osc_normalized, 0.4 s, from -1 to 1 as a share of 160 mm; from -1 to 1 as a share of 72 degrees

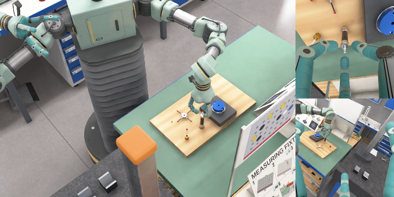R 267 -256 482, 65 75 -7, 74 -65 -17, 142, tips 0 -82 147, 71 41 147, -71 41 147. L 582 271 133, 6 1 -100, -61 80 -3, 29, tips 0 22 146, 19 -11 146, -19 -11 146. Base. Camera 1440 -166 1370, -62 15 -77, 31 95 -7

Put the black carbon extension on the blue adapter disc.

[-0.002, -0.002, 0.000, 0.000, 0.000, 0.000, -1.00, 0.000, 0.000, 0.000, 0.000, 0.000, 0.000, 0.000, 0.000, 0.000, 0.004, -0.003, -0.113, 0.000, 0.013, 0.000, 0.60, 0.000, 0.009, 0.010, 0.017, -0.014, 0.013, -0.015, -0.003, 0.014, 0.000, 0.000, 0.000]
